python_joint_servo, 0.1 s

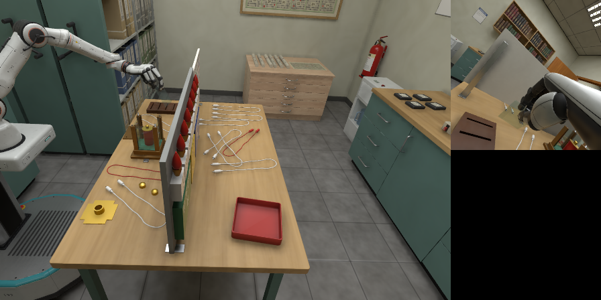R joints -55 41 82 -109 78 95, 676 457 164, 58 -20 -79, 77 -19 61, 0, tips 22 56 176, 33 76 178, 9 76 178, -14 61 79, -31 59 72. Torso joints 471. Base. Camera 993 -990 753, 5 82 -57, 100 -2 6
arm.servo_j([-0.959, 0.709, 1.437, -1.894, 1.369, 1.658])
arm.gripper.move(0.000)
arm.move_thumb(0.022, 0.056, 0.176)
arm.move_index(0.033, 0.076, 0.178)
arm.move_middle(0.009, 0.076, 0.178)
arm.move_ring(-0.014, 0.061, 0.079)
arm.move_little(-0.031, 0.059, 0.072)
torso.move(0.471)
base.move(0.000, 0.000, 0.000)

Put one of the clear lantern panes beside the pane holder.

arm.servo_j([-0.979, 0.741, 1.490, -2.046, 1.291, 1.821])
arm.move_thumb(0.023, 0.071, 0.171)
arm.move_index(0.031, 0.069, 0.175)
arm.move_middle(0.008, 0.069, 0.175)
arm.move_little(-0.030, 0.059, 0.072)
